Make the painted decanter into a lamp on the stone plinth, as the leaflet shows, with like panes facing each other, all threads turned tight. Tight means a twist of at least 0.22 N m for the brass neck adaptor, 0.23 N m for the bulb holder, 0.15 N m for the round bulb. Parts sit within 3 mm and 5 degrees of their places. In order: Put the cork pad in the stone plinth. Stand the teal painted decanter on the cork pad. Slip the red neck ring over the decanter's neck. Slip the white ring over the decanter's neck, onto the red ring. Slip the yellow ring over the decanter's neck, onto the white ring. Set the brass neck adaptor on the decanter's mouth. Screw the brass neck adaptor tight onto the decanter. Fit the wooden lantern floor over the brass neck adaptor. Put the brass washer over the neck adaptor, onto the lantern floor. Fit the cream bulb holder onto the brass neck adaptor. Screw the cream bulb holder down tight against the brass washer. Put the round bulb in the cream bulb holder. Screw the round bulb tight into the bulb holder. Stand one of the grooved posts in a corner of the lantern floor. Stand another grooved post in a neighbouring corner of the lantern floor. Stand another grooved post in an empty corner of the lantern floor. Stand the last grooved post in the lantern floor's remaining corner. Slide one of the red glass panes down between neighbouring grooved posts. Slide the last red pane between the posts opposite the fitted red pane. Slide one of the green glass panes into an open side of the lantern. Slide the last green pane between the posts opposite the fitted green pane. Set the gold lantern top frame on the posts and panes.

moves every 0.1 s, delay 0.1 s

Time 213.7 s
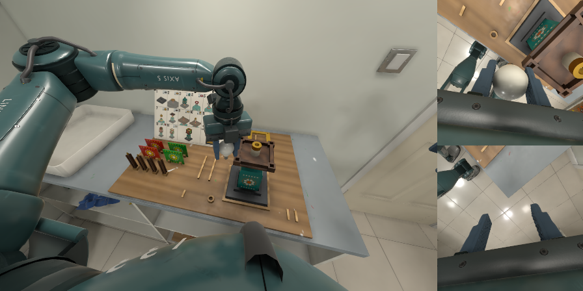C543 R606552298500600500563500577062e634528235 L506576326500600500596500528043e430519321 E512543

L513495504500469500500
L514495505499465500500
L516494505500461500500
L517494506500467500500
L519494506500478500500
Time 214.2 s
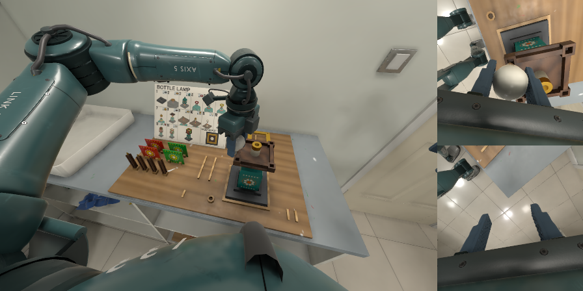C543 R606552298500600500563500577062e634528235 L514573328500600500559500580043e438515321 E512543

L527490509500489500500
L536487512500496500500
L538487512500499500500
L534491510
L521499507
